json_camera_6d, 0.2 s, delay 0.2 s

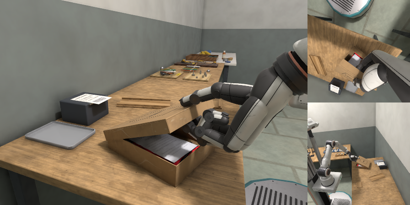R 77 18 430, -77 -8 64, 10 96 24, 9, tips 21 48 176, 34 79 178, 8 79 177, -15 60 80, -31 59 72. Base. Camera 283, 1 -95 -33
{"arm": {"position": [0.077, 0.018, 0.430], "rotation": [0.632, -0.252, 0.733, 0.105, 0.965, 0.242], "gripper": 0.009, "thumb": [0.021, 0.048, 0.176], "index": [0.034, 0.079, 0.178], "middle": [0.008, 0.079, 0.177], "ring": [-0.015, 0.060, 0.080], "little": [-0.031, 0.059, 0.072]}, "base": [0.000, 0.000, 0.000]}

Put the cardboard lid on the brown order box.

{"arm": {"position": [0.075, 0.022, 0.433], "rotation": [0.636, -0.250, 0.730, 0.273, 0.958, 0.090], "gripper": 0.052, "thumb": [0.021, 0.026, 0.176], "index": [0.034, 0.105, 0.178], "middle": [0.008, 0.104, 0.178], "ring": [-0.014, 0.058, 0.087], "little": [-0.030, 0.057, 0.078]}, "base": [0.000, 0.000, 0.000]}
